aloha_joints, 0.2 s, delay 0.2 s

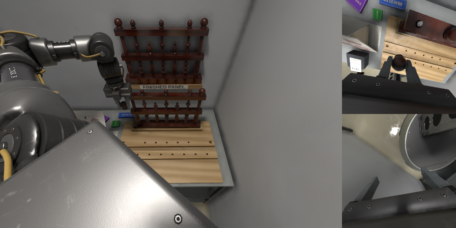R joints -33 28 -39 77 2 -34 46, 9 -298 622, 1 2 -100, 1 100 2, 110. L joints 123 86 -128 118 -84 -1 163, 337 539 1104, 0 0 -100, 66 -75 0, 34. Torso joints 918. Base. Head 39 50. Camera 109 49 1610, 50 41 -77, 63 -78 0
[2.140, 1.495, -2.241, 2.065, -1.458, -0.011, 2.850, 0.31, -0.567, 0.481, -0.675, 1.345, 0.028, -0.600, 0.800, 1.00, 0.918, 0.000, 0.000, 0.000, 0.682, 0.871]

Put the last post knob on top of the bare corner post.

[2.264, 1.403, -2.339, 1.932, -1.460, 0.071, 2.826, 0.00, -0.568, 0.483, -0.674, 1.349, 0.026, -0.603, 0.801, 1.00, 0.918, 0.000, 0.000, 0.000, 0.681, 0.871]
